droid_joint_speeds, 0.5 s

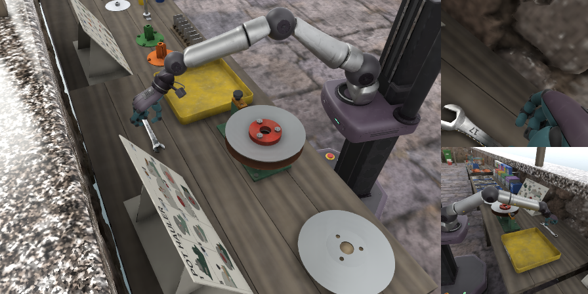R joints 14 62 20 46 0 34 -26, 821 -19 823, 9 3 -100, 96 27 9, 16, tips 17 25 107, 17 68 107, 6 43 74, -10 40 66, -22 39 60. Torso joints 536. Base. Camera 781 909 1674, -16 -66 -73, -98 22 1

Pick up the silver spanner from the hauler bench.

[0.00, 0.00, 0.00, 0.01, 0.00, -0.01, 0.00, 0.84, 0.000, 0.000, 0.000, 0.000, 0.000, 0.000, 0.000, 0.000, 0.000, 0.000, 0.000, 0.000, 0.000, 0.000, 0.000, 0.000, 0.000, 0.000, 0.000]
